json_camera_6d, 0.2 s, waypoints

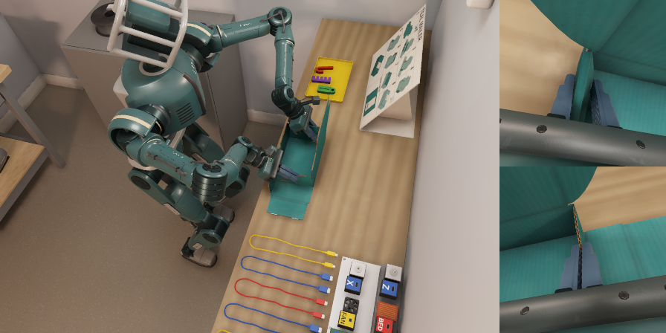R 151 35 1378, 86 45 23, -28 80 -53, 2. L 240 -116 1490, 62 58 52, -28 79 -55, 22. Base. Camera 1198, -9 -58 -81
{"right": {"position": [0.151, 0.035, 1.378], "rotation": [0.427, -0.386, -0.818, -0.281, 0.803, -0.526], "gripper": 0.002}, "left": {"position": [0.240, -0.116, 1.490], "rotation": [0.731, -0.191, -0.655, -0.283, 0.789, -0.546], "gripper": 0.022}, "base": [0.000, 0.000, 0.000]}

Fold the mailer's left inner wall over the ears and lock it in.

{"right": {"position": [0.150, 0.038, 1.380], "rotation": [0.425, -0.384, -0.820, -0.284, 0.804, -0.523], "gripper": 0.000}, "left": {"position": [0.245, -0.121, 1.495], "rotation": [0.740, -0.183, -0.647, -0.271, 0.800, -0.536], "gripper": 0.012}, "base": [0.000, 0.000, 0.000]}
